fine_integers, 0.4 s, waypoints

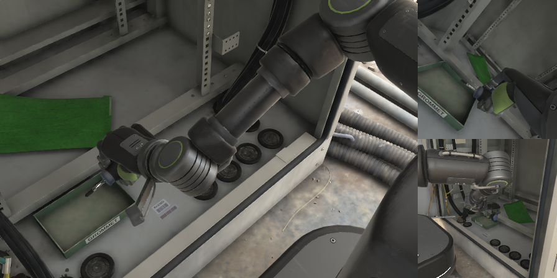R 537 -1 181, 34 0 -94, 94 7 34, 27, tips 16 24 113, 26 66 113, 6 69 114, -12 48 55, -26 46 51. Camera 88 234 807, 46 -48 -74, -69 -72 4
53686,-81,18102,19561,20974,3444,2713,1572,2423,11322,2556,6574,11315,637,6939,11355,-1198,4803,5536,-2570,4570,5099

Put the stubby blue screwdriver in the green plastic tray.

54073,4659,17448,19542,20982,3493,1245,1995,4740,10612,2431,5670,11114,622,6355,11188,-1201,4733,5576,-2554,4578,5112
